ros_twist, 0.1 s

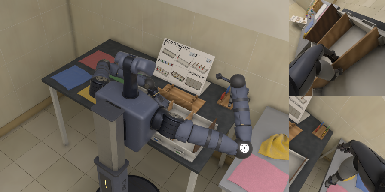R 485 -370 319, 0 0 -100, 100 0 0, 96, tips 15 -12 123, 21 106 124, 4 106 125, -13 107 122, -28 104 102. L 387 15 45, 8 -8 -99, 9 99 -7, 8, tips 16 -33 124, 23 -57 125, 8 -56 124, -10 -43 56, -22 -42 51. Base. Camera -742 -638 1336, 62 43 -66, 59 -81 2

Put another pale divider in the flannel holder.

right_twist: {linear: {x: 0.000, y: 0.000, z: 0.000}, angular: {x: 0.00, y: 0.00, z: 0.00}}
right_gripper: {position: 0.096}
right_thumb: {thumb_x: 0.000, thumb_y: 0.000, thumb_z: 0.000}
right_index: {index_x: 0.000, index_y: 0.000, index_z: 0.000}
right_middle: {middle_x: 0.000, middle_y: 0.000, middle_z: 0.000}
right_ring: {ring_x: 0.000, ring_y: 0.000, ring_z: 0.000}
right_little: {little_x: 0.000, little_y: 0.000, little_z: 0.000}
left_twist: {linear: {x: 0.000, y: 0.000, z: 0.000}, angular: {x: 0.00, y: 0.00, z: 0.00}}
left_gripper: {position: 0.019}
left_thumb: {thumb_x: 0.000, thumb_y: -0.018, thumb_z: 0.000}
left_index: {index_x: 0.000, index_y: 0.000, index_z: 0.000}
left_middle: {middle_x: -0.011, middle_y: -0.003, middle_z: 0.000}
left_ring: {ring_x: 0.000, ring_y: 0.010, ring_z: 0.010}
left_little: {little_x: -0.010, little_y: -0.010, little_z: 0.010}
cmd_vel: {linear: {x: 0.000, y: 0.000}, angular: {z: 0.00}}
